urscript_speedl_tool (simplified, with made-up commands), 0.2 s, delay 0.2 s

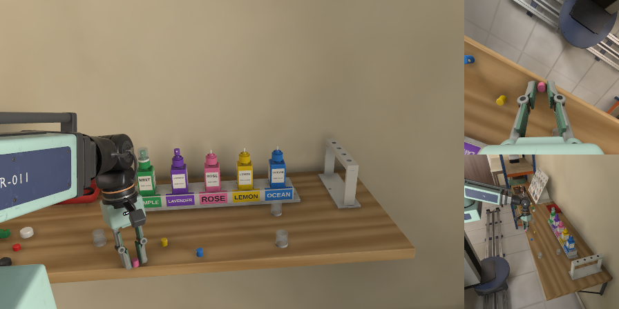R -218 512 646, 10 98 -14, -81 0 -59, 21. Camera 530, -1 40 92, 100 3 0

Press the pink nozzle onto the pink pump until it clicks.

speedl(in_tool([0.013, 0.000, -0.075, 0.00, 0.00, 0.00]), a=5)
rq_move(254)
